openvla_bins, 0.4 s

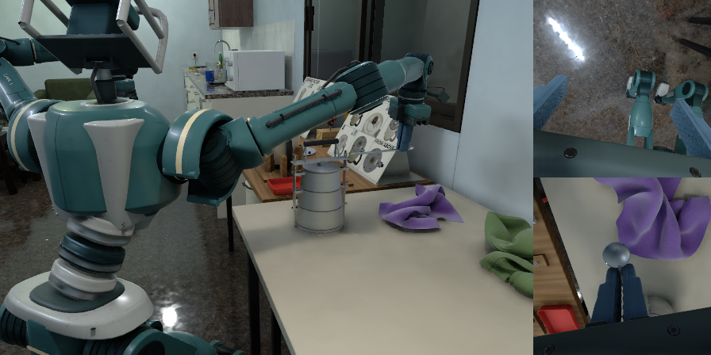R 363 -84 1065, -2 91 42, 30 41 -86, 4. L -456 -181 1244, 1 95 32, 91 12 -40, 110. Base. Camera 455, -1 -95 -32

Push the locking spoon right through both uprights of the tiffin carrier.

117 129 125 128 128 128 0 128 128 128 128 128 128 255 128 128 128
